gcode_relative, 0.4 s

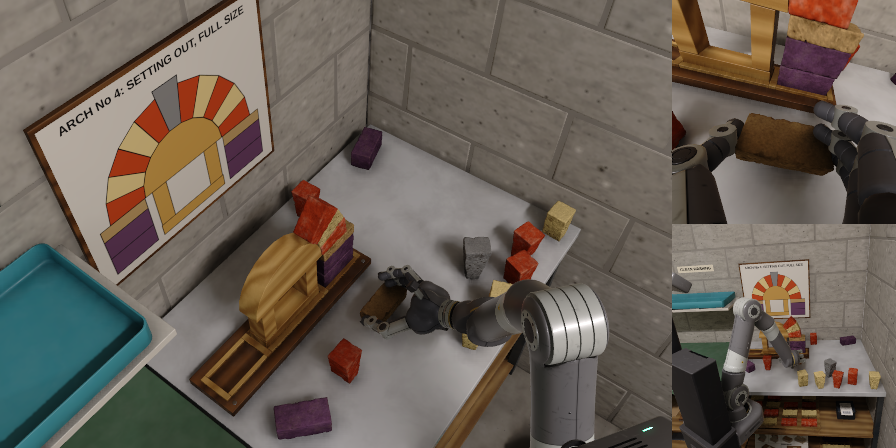R 619 47 76, 75 46 -48, 58 -80 13, 85, tips 0 -61 176, 30 44 178, 0 48 178, -30 68 178. Base. Camera -118 476 1376, 59 -25 -77, -40 -92 -1

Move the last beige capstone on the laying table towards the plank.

G91 G1 X-5.6 Y4.3 Z-13.2 A0.1 B0.0 C0.0 S70.4
